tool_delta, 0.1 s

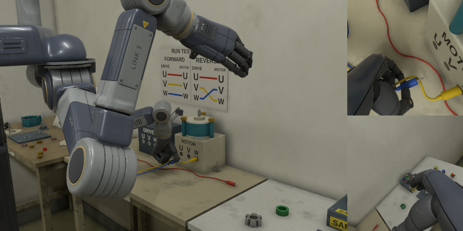R 98 47 759, 16 56 81, 96 12 -27, 96, tips 15 -12 123, 21 106 124, 4 106 125, -13 107 122, -28 104 102. L -10 490 1273, 49 86 -14, 62 -45 -64, 0, tips 18 -37 105, 18 -59 107, 6 -45 63, -10 -43 56, -22 -41 51. Base. Camera 1299, -1 22 97, 100 3 0

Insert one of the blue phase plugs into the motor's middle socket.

R500499499500500500500 L506500501499500495500t503479486i505522485m500500500r500501500l500500501 B500500500
